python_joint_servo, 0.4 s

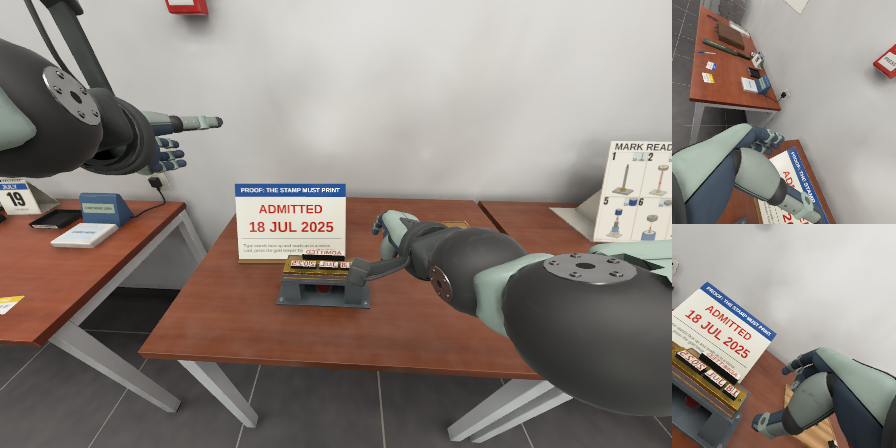R joints 166 34 73 138 71 -4 29, 403 -103 211, 37 20 -91, 92 -18 34, 41, tips 13 3 104, 13 76 105, 5 37 62, -8 34 55. L joints 170 31 68 109 81 -6 93, 477 160 381, 86 -46 -22, -34 -84 42, 81, tips 13 10 103, 18 -89 104, 3 -89 105, -11 -90 102. Torso joints 529. Base. Camera 138 -8 475, 79 -8 -61, -10 -100 0
right.servo_j([2.903, 0.586, 1.270, 2.415, 1.246, -0.063, 0.499])
right.gripper.move(0.041)
right.move_thumb(0.013, 0.003, 0.104)
right.move_index(0.013, 0.076, 0.105)
right.move_middle(0.005, 0.037, 0.062)
right.move_ring(-0.008, 0.034, 0.055)
left.servo_j([2.963, 0.541, 1.195, 1.899, 1.409, -0.107, 1.619])
left.gripper.move(0.081)
left.move_thumb(0.013, 0.010, 0.103)
left.move_index(0.018, -0.089, 0.104)
left.move_middle(0.003, -0.089, 0.105)
left.move_ring(-0.011, -0.090, 0.102)
torso.move(0.529)
base.move(0.000, 0.000, 0.000)

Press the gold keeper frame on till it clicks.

finish()
